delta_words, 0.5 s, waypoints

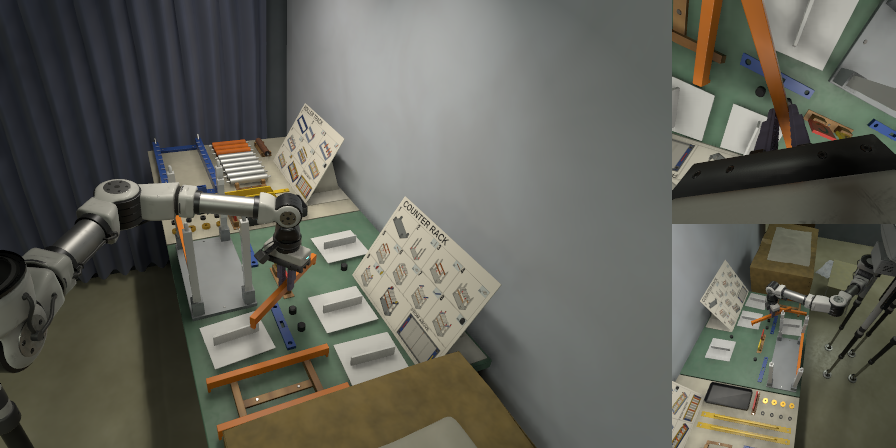R -82 774 891, -2 100 0, -89 -1 45, 15. Base. Camera 908, 3 55 84, 100 -6 0

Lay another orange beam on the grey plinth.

R left 24 up 34 away 147 ccw 25 close 15 B500500500
